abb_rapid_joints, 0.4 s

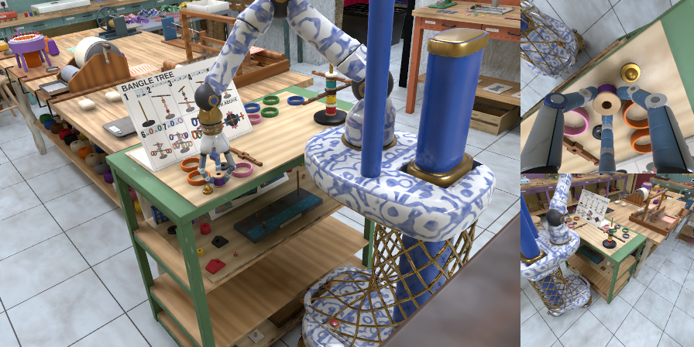R joints -23 44 37 107 -38 42 58, 337 360 890, -1 1 -100, 91 41 0, 33, tips 0 -24 147, 21 12 146, -22 13 146. Torso joints 578. Base. Camera -629 960 1560, 67 -53 -51, -65 -76 -7
MoveAbsJ [-23.4,44.1,37.4,106.7,-37.8,41.9,58.0], vmax, fine, tool0;
g_MoveTo 33.3;
Set_thumb [0.0,-24.4,146.6];
Set_index [20.9,12.4,146.2];
Set_middle [-21.8,12.6,146.0];
Set_torso [578.4];
Set_base [0.0,0.0,0.0];

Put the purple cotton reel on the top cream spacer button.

MoveAbsJ [-22.4,42.4,38.5,107.1,-36.5,43.0,57.0], vmax, fine, tool0;
g_MoveTo 18.6;
Set_thumb [0.0,-18.4,144.5];
Set_index [14.9,8.4,144.2];
Set_middle [-15.8,8.6,144.0];
Set_base [0.0,0.1,0.0];
